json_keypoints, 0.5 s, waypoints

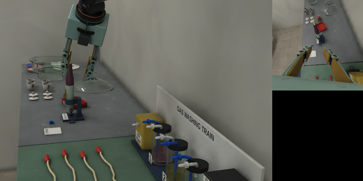R 399 -473 233, 54 12 -83, -19 -95 -25, 56. Camera -846 -320 526, 92 -27 -28, -28 -96 2
{"arm": {"points": [334.4, -487.2, 333.5, 406.3, -437.4, 243.1, 391.9, -509.2, 223.8]}}

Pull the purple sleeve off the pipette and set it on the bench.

{"arm": {"points": [414.9, -479.2, 311.8, 499.5, -434.2, 230.3, 505.9, -509.7, 230.4]}}
